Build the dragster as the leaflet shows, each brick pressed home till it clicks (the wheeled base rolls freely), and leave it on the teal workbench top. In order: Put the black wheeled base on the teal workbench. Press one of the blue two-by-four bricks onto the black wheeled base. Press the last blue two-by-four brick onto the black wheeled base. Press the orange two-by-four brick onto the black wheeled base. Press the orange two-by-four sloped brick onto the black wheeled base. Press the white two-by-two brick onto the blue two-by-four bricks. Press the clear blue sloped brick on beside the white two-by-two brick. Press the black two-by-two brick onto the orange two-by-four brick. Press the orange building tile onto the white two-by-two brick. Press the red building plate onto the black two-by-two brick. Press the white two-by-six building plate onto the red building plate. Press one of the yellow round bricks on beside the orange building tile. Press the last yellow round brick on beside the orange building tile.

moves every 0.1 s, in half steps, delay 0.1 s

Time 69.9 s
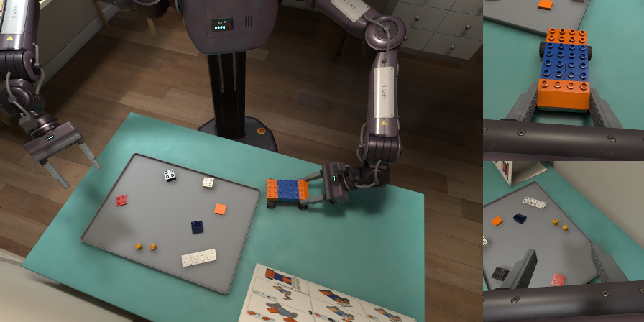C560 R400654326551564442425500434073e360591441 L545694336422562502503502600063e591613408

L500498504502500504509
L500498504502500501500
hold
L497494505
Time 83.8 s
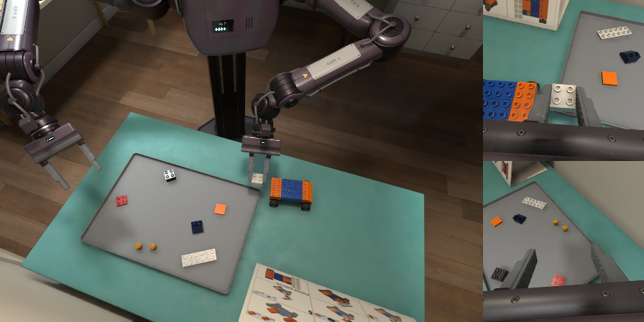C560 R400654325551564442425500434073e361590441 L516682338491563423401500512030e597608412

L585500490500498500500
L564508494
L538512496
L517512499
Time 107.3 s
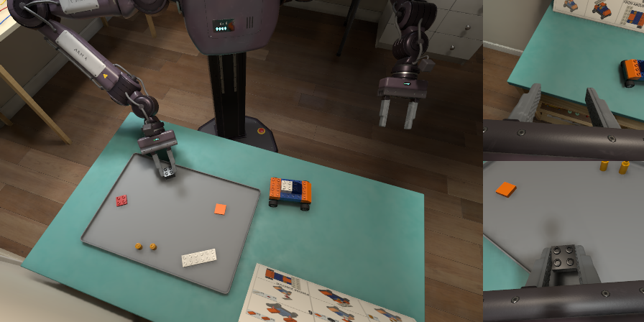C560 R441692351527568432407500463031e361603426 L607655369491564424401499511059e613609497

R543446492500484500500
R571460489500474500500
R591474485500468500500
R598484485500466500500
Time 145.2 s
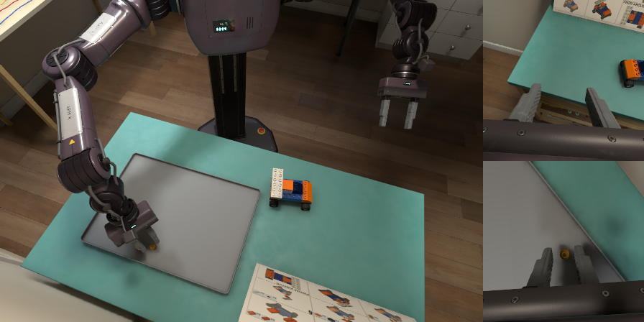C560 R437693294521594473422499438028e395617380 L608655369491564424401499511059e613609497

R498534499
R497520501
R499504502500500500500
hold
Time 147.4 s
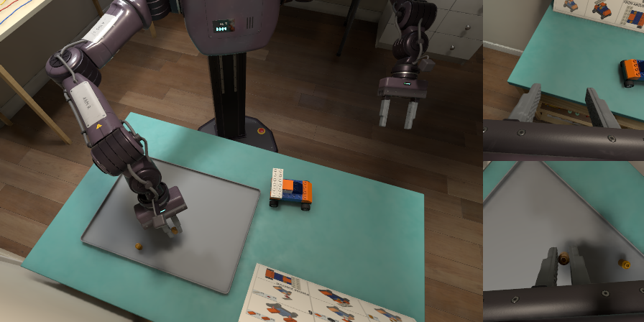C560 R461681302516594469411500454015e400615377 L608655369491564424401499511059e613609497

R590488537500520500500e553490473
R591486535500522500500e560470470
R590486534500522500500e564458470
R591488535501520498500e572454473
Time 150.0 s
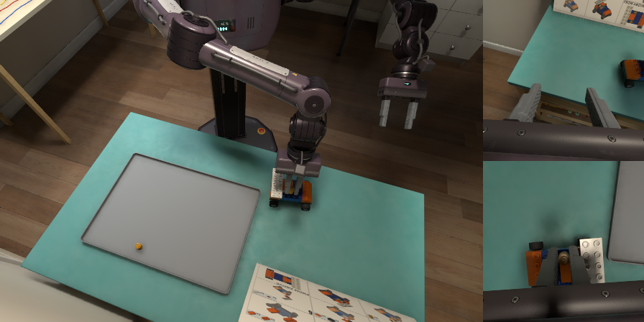C560 R534680329496594466401500511015e470593377 L608655369491564424401499511059e613609497

hold
R496502502
R497506501498500499500
R497518501
R496526502
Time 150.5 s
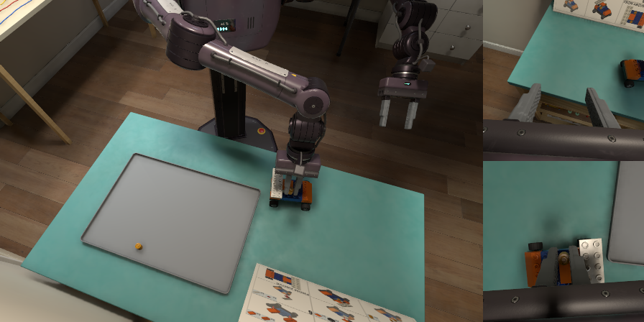C560 R534680329496594466401500511015e470593377 L608655369491564424401499511059e613609497

R497524505
R498514506
R498510503
R498508503
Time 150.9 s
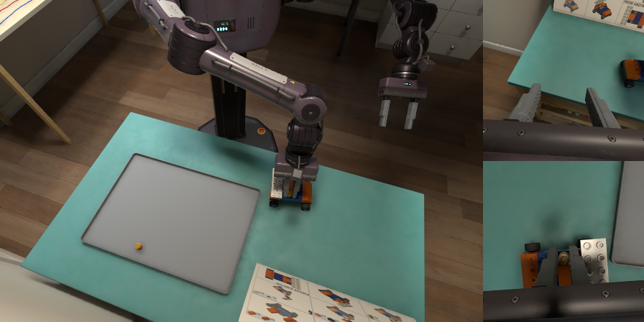C560 R534686329496594465401500511015e471597377 L608655369491564424401499511059e613609497

R496506502
R496508502
R496512502
hold
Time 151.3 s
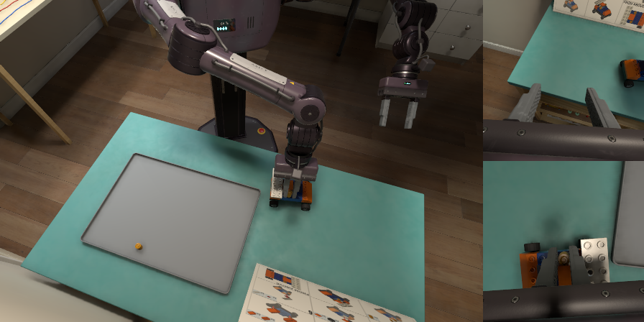C560 R534686329496594465401501511015e471597377 L608655369491564424401499511059e613609497

R496514502
R495516504
hold
hold
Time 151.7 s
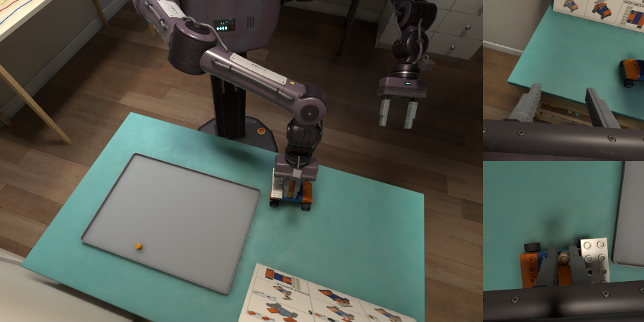C560 R534686329497593465401501512015e471597377 L608655369491564424401499511059e613609497

hold
R496510502
R496506502
R497500501
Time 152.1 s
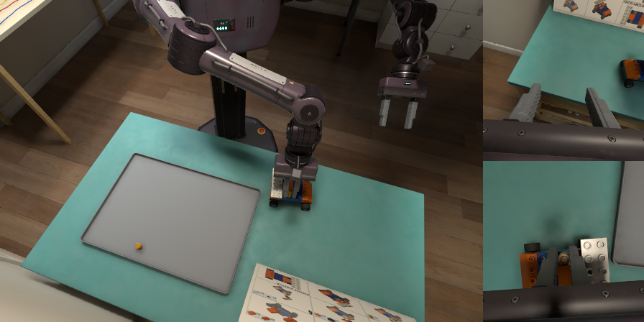C560 R534686329497594465401501512015e471597377 L608655369491564424401499511059e613609497

R497496501
R497494501
hold
hold
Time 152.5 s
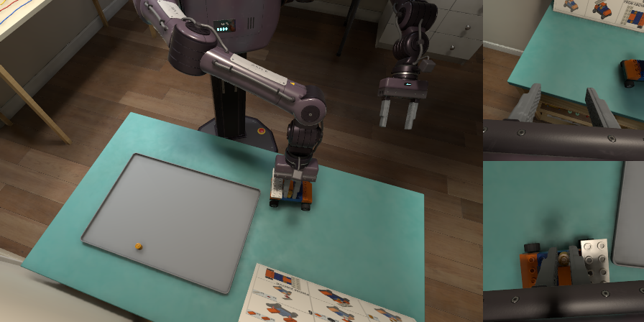C560 R534686329496594466401500511015e471597377 L608655369491564424401499511059e613609497

hold
R498498503
hold
R500502504499500502500
R498504503
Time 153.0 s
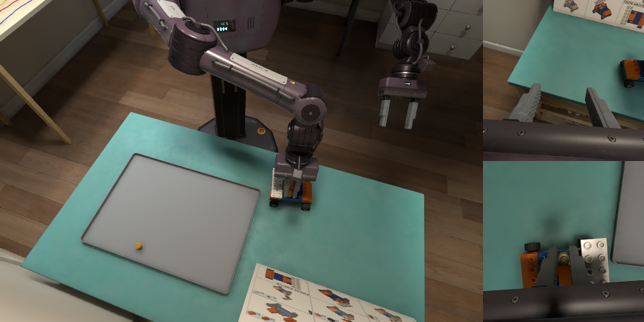C560 R534686329496594465401500511015e471596377 L608655369491564424401499511059e613609497

R498506503
R497506505
R495508504
R497510505503498499500
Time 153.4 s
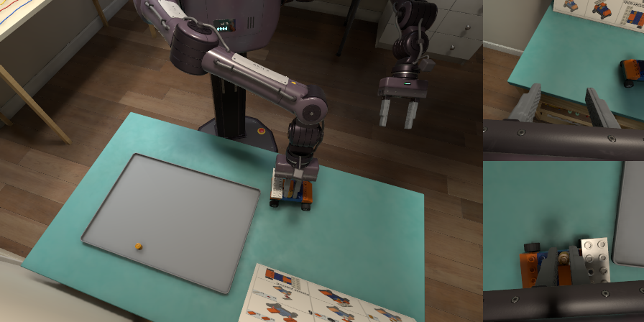C560 R534686329495593465401499512015e472597377 L608655369491564424401499511059e613609497

R498506503
R498506503
hold
hold
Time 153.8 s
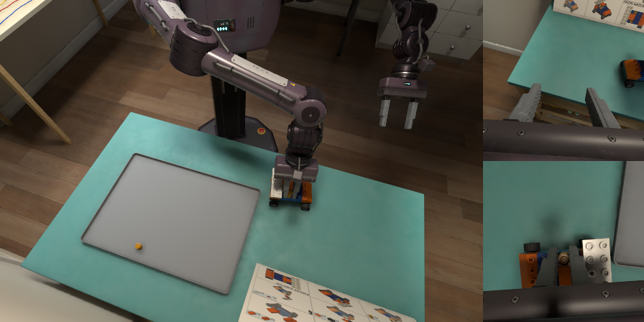C560 R534687329496594465401500511015e472598377 L608655369491564424401499511059e613609497

hold
R498502503
R498498503500500500510
R498498503500500500504
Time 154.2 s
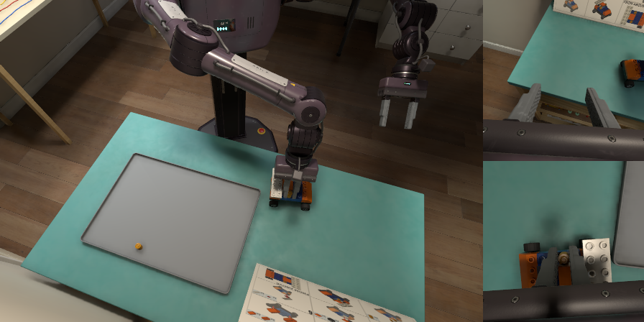C560 R534687329496594465401500511015e472598377 L608655369491564424401499511059e613609497

R498496503
R498488503
R496476502
R496464502
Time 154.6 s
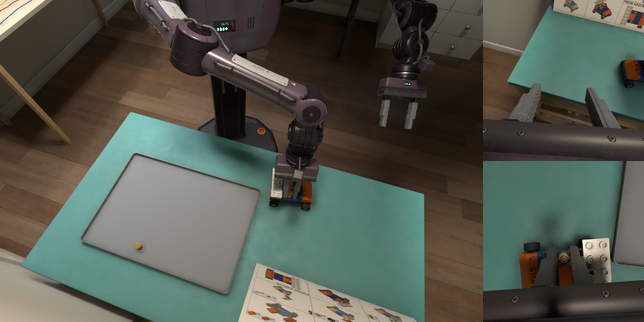C560 R535686329496594465401499511020e471596377 L608655369491564424401499511059e613609497

R493458500
R467462493
R437472483500502500509
R414486475
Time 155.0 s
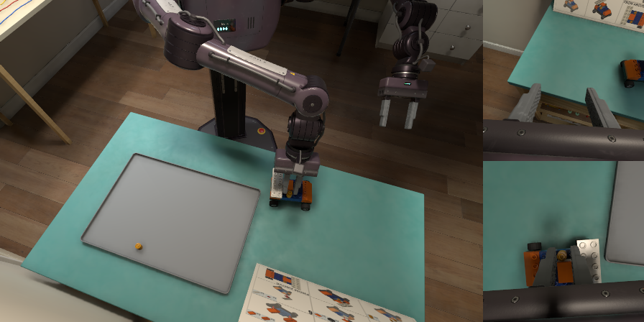C560 R530678328496594465401499511019e464591374 L608655369491564424401499511059e613609497

R401500472e418486476
R397504471e417484482
R399506473
R399506473
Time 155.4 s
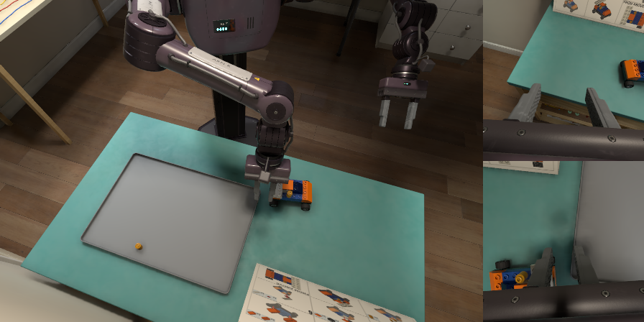C560 R509677321496594465401500512028e444587370 L607655369491564424401499511059e613609497

R399506473
R397506471500502500500
R397508471
R397506471
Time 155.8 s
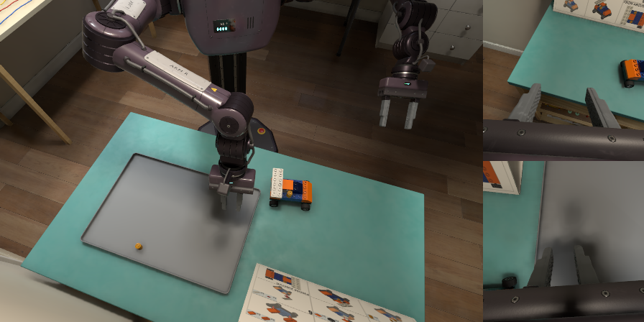C560 R486679315495594465401500512028e425587370 L608655369491564424401499511059e613609497

R400506471e435500513
R400508471e440500516
R400506471e440502519
R399506473501502498500e445504519
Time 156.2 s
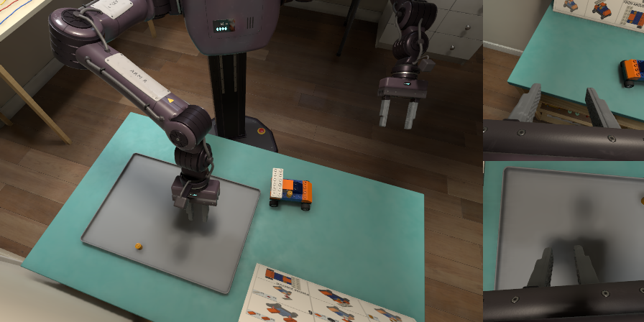C560 R467681309495594466401499512028e414587372 L608655369491564424401499511059e613609497

R397506471e448512518
R397506471e446524520
R399508473
R403516473
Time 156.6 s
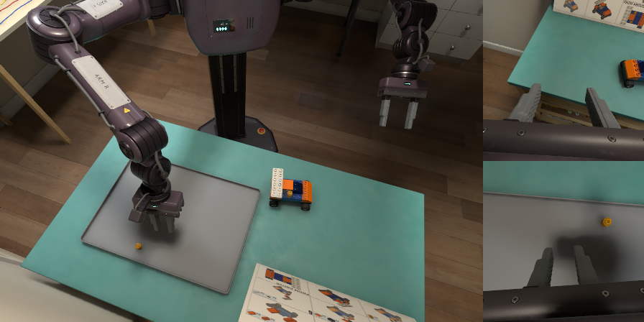C560 R442683301496594466401500513028e398591378 L608655369491564424401499511059e613609497

R414522475
R443530485
R471530493498502499500
R491518499
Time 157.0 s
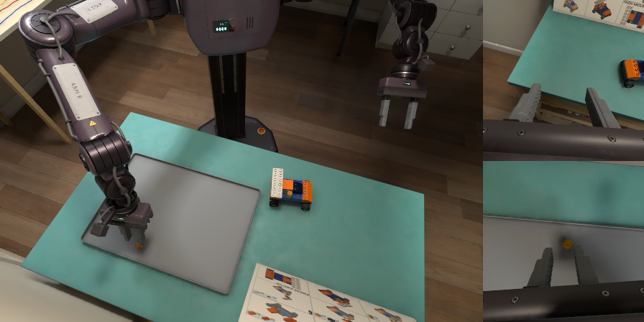C560 R426689296496594466401500513028e395595379 L607655369491564424401499511059e613609497

R497504501
R499498502499500502500
hold
R499502502
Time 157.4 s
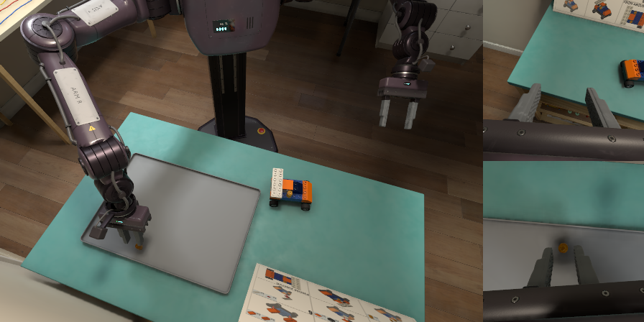C560 R425690296495594466401500514028e395595379 L608655369491564424401499511059e613609497

R500516500
R500532500e507528493
R500538500
R497536501
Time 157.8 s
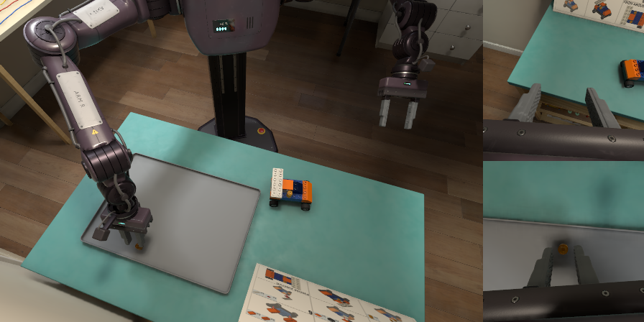C560 R426695296495594466401500514028e396599378 L608655369491564424401499511059e613609497

R499520502
R499506502
hold
R499498502500500500479
